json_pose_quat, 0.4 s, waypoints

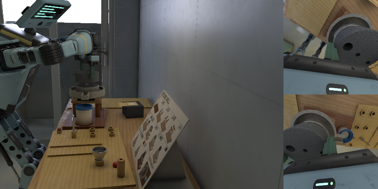R 479 -220 1061, -1 -2 -100, 37 -93 1, 0. L 413 -75 1062, -1 5 -100, 37 -93 -5, 0. Base. Camera 565 -1810 1358, 12 96 -24, 99 -12 3
{"right": {"position": [0.479, -0.220, 1.061], "rotation": [0.007, 0.982, 0.190, -0.004], "gripper": 0.000}, "left": {"position": [0.413, -0.075, 1.062], "rotation": [0.025, -0.982, -0.187, 0.001], "gripper": 0.000}, "base": [0.000, 0.000, 0.000]}

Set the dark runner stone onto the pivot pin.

{"right": {"position": [0.473, -0.208, 1.047], "rotation": [-0.005, 0.981, 0.195, -0.004]}, "left": {"position": [0.415, -0.087, 1.049], "rotation": [0.009, -0.982, -0.187, -0.004]}}
